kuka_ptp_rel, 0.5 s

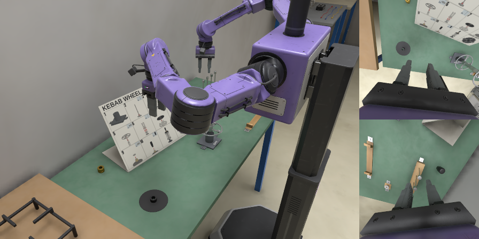R joints 122 43 44 102 -49 -76 126, 507 -227 247, 0 0 -100, 86 52 0, 36. L joints 150 84 37 129 -45 -113 -100, 381 329 328, 0 1 -100, 0 -100 -1, 40. Torso joints 814. Base. Camera -180 1020 865, 47 -69 -55, -83 -56 0

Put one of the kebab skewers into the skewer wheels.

R: PTP_REL {A1 -3.96, A2 -2.32, A3 -1.27, A4 -1.28, A5 -3.87, A6 4.99, A7 0.28}
L: PTP_REL {A1 -0.02, A2 -0.07, A3 0.00, A4 -0.04, A5 0.00, A6 0.06, A7 -0.04}
